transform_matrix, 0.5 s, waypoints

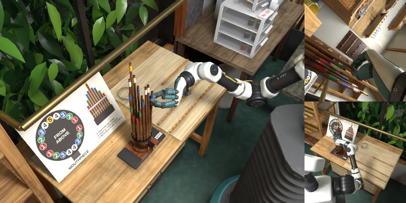R 601 -149 333, 98 17 5, -17 99 1, 4, tips 14 37 124, 23 56 125, 6 56 125, -10 43 56, -22 42 51. Base. Camera 631 542 1136, -3 -65 -76, -100 4 0
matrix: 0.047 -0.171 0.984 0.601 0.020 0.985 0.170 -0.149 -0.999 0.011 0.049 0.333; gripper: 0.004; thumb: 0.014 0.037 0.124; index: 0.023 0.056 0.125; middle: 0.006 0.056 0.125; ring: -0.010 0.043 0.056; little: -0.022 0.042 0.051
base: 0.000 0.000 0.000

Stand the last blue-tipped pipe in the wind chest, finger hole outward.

matrix: 0.029 -0.171 0.985 0.605 0.030 0.985 0.170 -0.152 -0.999 0.025 0.034 0.320; gripper: 0.000; thumb: 0.016 0.051 0.119; index: 0.023 0.050 0.123; middle: 0.005 0.051 0.123; little: -0.021 0.042 0.051
